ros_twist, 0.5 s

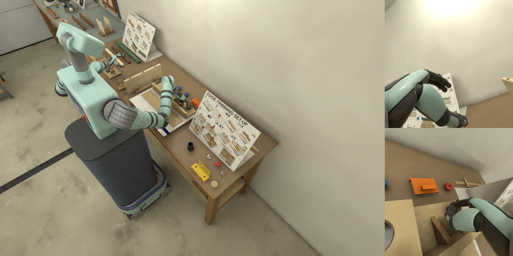R 489 -59 74, -7 12 -99, 50 -85 -14, 0, tips 27 65 79, 25 84 104, 5 34 54. L 391 493 171, 77 -20 -61, -64 -30 -71, 60, tips 12 -3 104, 18 -76 105, 4 -76 105. Base. Camera -147 -907 1182, 40 46 -80, 75 -66 0

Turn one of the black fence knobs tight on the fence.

right_twist: {linear: {x: -0.010, y: -0.055, z: -0.001}, angular: {x: 0.00, y: 0.00, z: 0.00}}
right_gripper: {position: 0.000}
right_thumb: {thumb_x: 0.000, thumb_y: 0.000, thumb_z: 0.000}
right_index: {index_x: -0.004, index_y: 0.015, index_z: -0.007}
right_middle: {middle_x: 0.000, middle_y: 0.000, middle_z: 0.000}
left_twist: {linear: {x: 0.001, y: -0.002, z: 0.001}, angular: {x: 0.00, y: 0.00, z: 0.00}}
left_gripper: {position: 0.061}
left_thumb: {thumb_x: 0.000, thumb_y: 0.000, thumb_z: 0.000}
left_index: {index_x: 0.000, index_y: 0.000, index_z: 0.000}
left_middle: {middle_x: 0.000, middle_y: 0.000, middle_z: 0.000}
cmd_vel: {linear: {x: 0.001, y: 0.000}, angular: {z: -0.001}}
